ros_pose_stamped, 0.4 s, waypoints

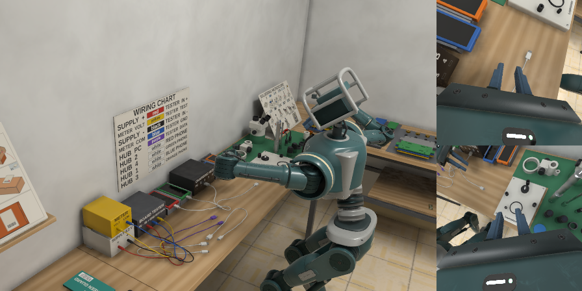R 292 -390 259, 54 39 -74, 59 -81 -1, 26. L 460 -3 89, 10 -65 -75, -99 -16 1, 25. Base. Camera -373 1605 1087, 46 -78 -43, -85 -53 4
right_pose: {position: {x: 0.2919, y: -0.3898, z: 0.2591}, orientation: {x: -0.889, y: -0.287, z: -0.339, w: 0.113}}
right_gripper: {position: 0.0260}
left_pose: {position: {x: 0.4595, y: -0.0032, z: 0.0888}, orientation: {x: 0.713, y: -0.605, z: 0.266, w: 0.233}}
left_gripper: {position: 0.0248}
base: {forward: 0.0000, left: 0.0000, turn_left: 0.000}

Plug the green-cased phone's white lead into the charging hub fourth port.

right_pose: {position: {x: 0.2918, y: -0.3901, z: 0.2589}, orientation: {x: -0.889, y: -0.287, z: -0.339, w: 0.112}}
left_pose: {position: {x: 0.4110, y: -0.0565, z: 0.0520}, orientation: {x: 0.639, y: -0.682, z: 0.240, w: 0.262}}
base: {forward: 0.0003, left: 0.0000, turn_left: 0.000}
